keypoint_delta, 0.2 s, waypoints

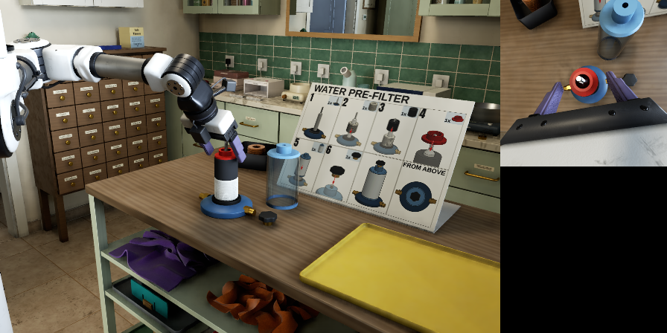R -54 293 963, 32 83 46, 82 0 -57, 81. Camera 1314, 0 32 95, 100 -1 0

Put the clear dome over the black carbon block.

R504465500475502514522502482
